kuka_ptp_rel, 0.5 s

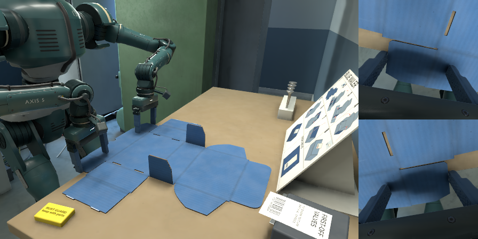R joints 61 47 -86 120 66 -80 74, 348 -142 817, 0 9 -100, 0 -100 -9, 95. L joints 66 45 -92 121 65 -79 78, 346 139 815, 1 -6 -100, 1 -100 6, 97. Torso joints 392. Base. Camera 856 -585 1210, -41 82 -39, 89 46 2

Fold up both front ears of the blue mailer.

R: PTP_REL {A1 0.71, A2 -0.87, A3 0.56, A4 0.65, A5 0.68, A6 -1.31, A7 1.15}
R: GRIP(94.5)
L: PTP_REL {A1 0.61, A2 -0.77, A3 0.65, A4 0.52, A5 0.74, A6 -1.11, A7 0.89}
L: GRIP(95.2)
